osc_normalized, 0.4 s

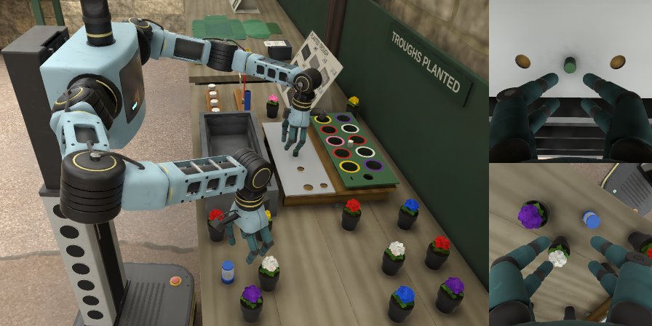R 423 -327 154, -1 1 -100, -62 79 1, 48, tips 19 -33 131, 19 32 131, -19 32 131, -19 -32 131. L 561 154 128, -14 -1 -99, 14 -99 -1, 29, tips 19 23 131, 19 -22 131, -19 -22 131, -19 22 131. Base. Camera 412 -983 862, 0 81 -59, 100 2 2

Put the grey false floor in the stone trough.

[-0.001, 0.003, -0.002, 0.000, 0.000, 0.000, 0.13, 0.000, 0.000, 0.000, 0.000, 0.000, 0.000, 0.000, 0.000, 0.000, 0.000, 0.000, 0.000, 0.001, 0.005, -0.004, 0.000, 0.000, 0.000, 0.47, 0.000, 0.000, 0.000, 0.000, 0.000, 0.000, 0.000, 0.000, 0.000, 0.000, 0.000, 0.000, 0.000, 0.000, 0.000]
